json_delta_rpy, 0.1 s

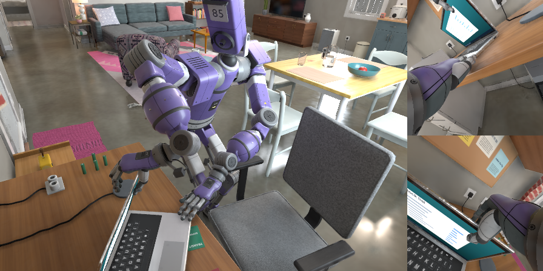R 321 -632 952, -24 -30 -92, -57 -72 38, 31, tips 14 19 125, 21 65 126, 4 65 125, -13 65 122. L 358 -391 714, 8 -35 -93, -20 91 -36, 31, tips 55 -104 75, 28 -144 96, 6 -155 100, -16 -145 96. Camera 865 -850 1472, -62 59 -52, 68 74 3

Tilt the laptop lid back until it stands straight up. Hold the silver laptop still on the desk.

{"right": {"position": {"x": -5.7, "y": -5.7, "z": -0.3}, "rotation": {"roll": 1.6, "pitch": -1.3, "yaw": 0.1}, "grip": 0.00, "thumb": {"thumb_x": 0.4, "thumb_y": 2.3, "thumb_z": -1.2}}, "left": {"grip": 0.17, "index": {"index_x": -0.9, "index_y": 1.6, "index_z": 0.9}, "middle": {"middle_x": 0.1, "middle_y": 1.4, "middle_z": 0.7}}}
